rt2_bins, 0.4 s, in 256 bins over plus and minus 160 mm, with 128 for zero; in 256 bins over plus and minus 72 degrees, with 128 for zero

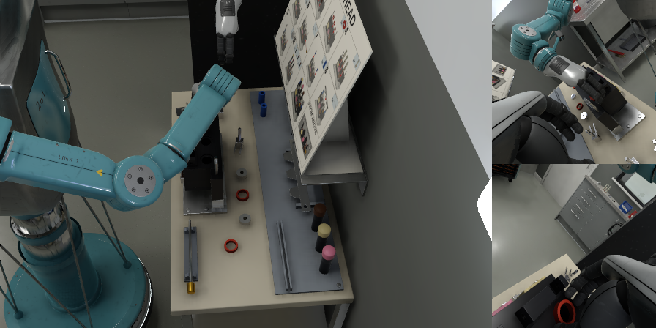R 447 81 134, 0 0 -100, -20 98 0, 35, tips 15 22 124, 24 71 125, 6 72 125. L 509 226 217, 0 0 -100, 0 100 0, 36, tips 15 -21 124, 24 -72 126, 7 -72 125. Base. Camera 447 -846 1075, 7 64 -77, 100 -9 2

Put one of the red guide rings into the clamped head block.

0 119 112 158 128 128 121 158 128 129 128 128 128 128 128 128 128 128 128 128 128 128 128 160 128 128 128 128 128 128 128 128 128 128 128 128
